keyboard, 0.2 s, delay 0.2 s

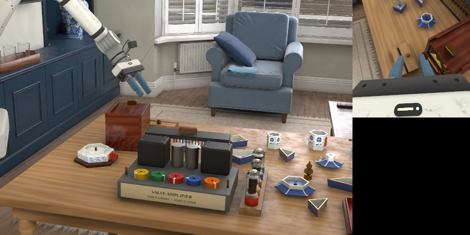R -103 432 1681, 60 69 -40, -55 0 -84, 35. Base. Camera 568, 1 30 95, 100 -2 0

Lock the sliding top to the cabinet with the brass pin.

> d7 f17 e2
